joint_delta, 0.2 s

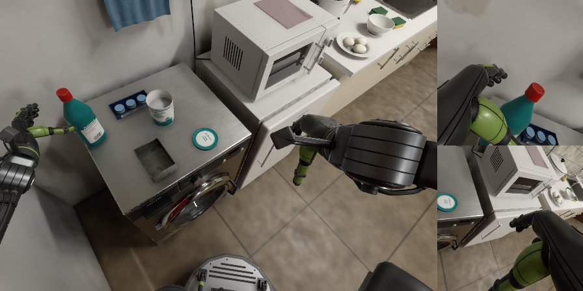R joints 141 15 -89 101 -76 92 -93, 360 26 413, 0 0 -100, 100 0 0, 96, tips 15 -12 123, 23 106 124, 6 106 125, -10 40 66, -21 39 60. L joints 76 107 -84 92 52 -11 114, 453 673 252, 88 -25 -41, -31 -95 -8, 96, tips 15 20 119, 21 -113 119, 4 -114 121, -13 -115 117, -28 -111 98. Torso joints 422. Camera 112 189 812, 51 0 -86, 13 -99 8

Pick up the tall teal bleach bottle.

R500500500500500500499500t500500500i499500500m499500500r500500500l500500500 L682480314459340503657500t500500500m500500500l500498498
